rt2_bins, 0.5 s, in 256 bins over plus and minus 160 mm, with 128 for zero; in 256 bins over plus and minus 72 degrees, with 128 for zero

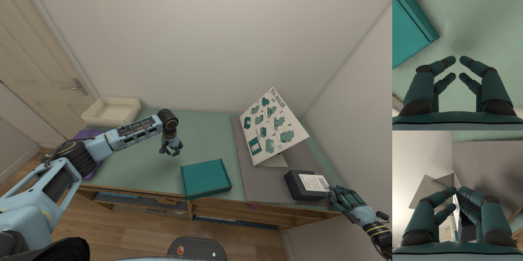R 393 -586 89, 96 19 -21, -21 -4 -98, 4, tips 19 -9 131, 19 11 131, -19 11 131, -19 -11 131. L 505 161 131, 2 4 -100, 23 97 4, 6, tips 19 11 131, 19 -11 131, -19 -11 131, -19 11 131. Base. Camera 133 5 694, 68 6 -73, 9 -100 0

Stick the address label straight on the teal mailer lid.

0 129 130 146 128 128 128 255 128 130 128 128 126 128 128 126 128 128 130 128 128 128 128 128 128 128 241 128 128 128 128 128 128 128 128 128 128 128 128 128 128 128
